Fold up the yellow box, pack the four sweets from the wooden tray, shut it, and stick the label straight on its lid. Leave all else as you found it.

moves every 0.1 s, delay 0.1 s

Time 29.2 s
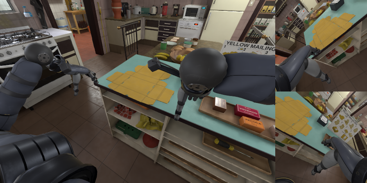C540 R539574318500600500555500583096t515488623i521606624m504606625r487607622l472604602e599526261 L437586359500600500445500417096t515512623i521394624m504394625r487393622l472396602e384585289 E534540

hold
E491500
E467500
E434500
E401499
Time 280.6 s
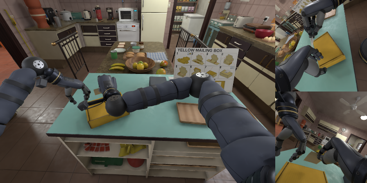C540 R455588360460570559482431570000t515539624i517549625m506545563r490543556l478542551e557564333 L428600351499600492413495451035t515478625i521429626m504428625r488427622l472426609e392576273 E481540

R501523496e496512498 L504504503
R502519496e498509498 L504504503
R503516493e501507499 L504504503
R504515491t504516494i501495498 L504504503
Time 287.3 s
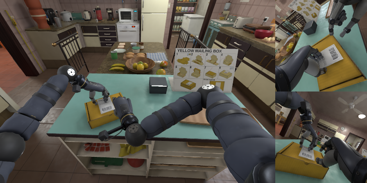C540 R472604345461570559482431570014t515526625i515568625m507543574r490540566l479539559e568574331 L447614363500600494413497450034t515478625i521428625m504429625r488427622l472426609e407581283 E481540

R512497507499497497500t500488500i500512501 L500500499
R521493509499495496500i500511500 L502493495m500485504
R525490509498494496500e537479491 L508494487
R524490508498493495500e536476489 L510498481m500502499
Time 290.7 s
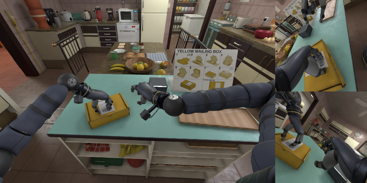C540 R498595353463581546453441566032t515514625i515580625m507544574r490540566l479539559e607556313 L454615349499600493413496451039t515480625i520424626m504427625r487425622l472423609e400587275 E481540

L494476497499499501500i500495500m500481502
L485470492501496500500t500502500i501500500m500499499
L474473485503492499500i501503500m500508498
L465478481504490498500m500510498
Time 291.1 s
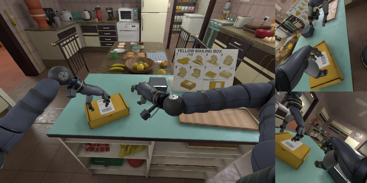C540 R498595353463581546453441566032t515514625i515580625m507544574r490540566l479539559e606555313 L448604345500600494417497445054t515486625i521420626m504414627r487420622l472418609e393584271 E481540

L461483479504489498500
L461484479504489499500
L462483479504489499500m500501500
R501500500 L463483479503489499500
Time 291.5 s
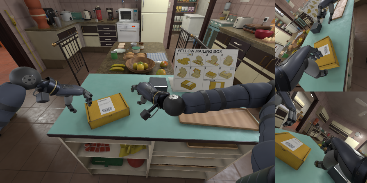C540 R498595353463581546453441566032t515514625i515580625m507544574r490540566l479539559e607555313 L431596336503600502427503432050t515486625i521421626m504420625r487420622l472418609e381584256 E481540

L474489485502492499500
L489496494
hold
hold
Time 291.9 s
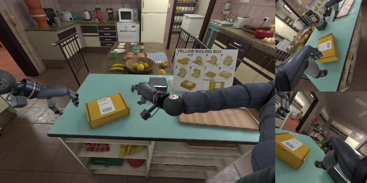C540 R498595353463581546453441566032t515514625i515580625m507544574r490540566l479539559e607556313 L424593332504600504432505427050t515486625i521421626m504420625r487420622l472418609e377583250 E481540

hold
hold
hold
hold
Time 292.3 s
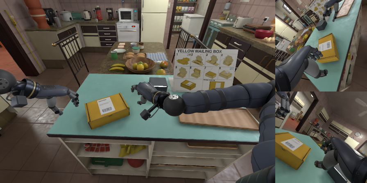C540 R498595353463581546453441566032t515514625i515580625m507544574r490540566l479539559e607556313 L424593332503600504432505427050t515486625i521421626m504420625r487420622l472418609e377583250 E481540

hold
hold
hold
hold
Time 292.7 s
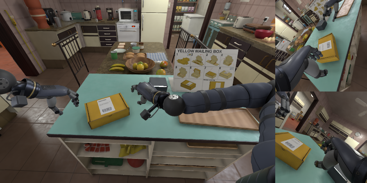C540 R498595353463581546453441566032t515514625i515580625m507544574r490540566l479539559e607556313 L424593332503600504432505427050t515486625i521421626m504420625r487420622l472418609e377583250 E481540

hold
hold
hold
hold
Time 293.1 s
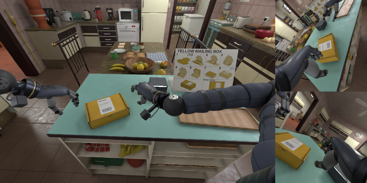C540 R498595353463581546453441566032t515514625i515580625m507544574r490540566l479539559e607555313 L424593332503600504432505427050t515486625i521421626m504420625r487420622l472418609e377583250 E481540

done
